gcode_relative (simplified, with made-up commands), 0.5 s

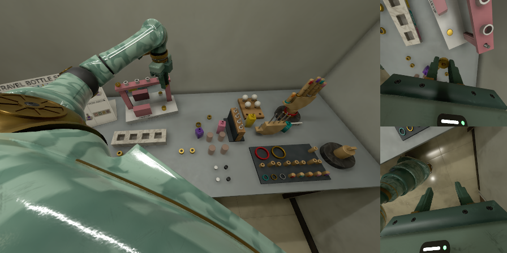R 332 -378 273, -1 0 -100, 51 -86 0, 54. L 458 440 246, 0 -1 -100, 97 24 -1, 23. Base. Head 35 56. Camera 94 41 664, 46 32 -83, 57 -82 0

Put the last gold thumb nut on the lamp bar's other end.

T2 G91 G1 X69.9 Y73.9 Z-5.3 A-0.3 B0.0 C10.8 S0.0
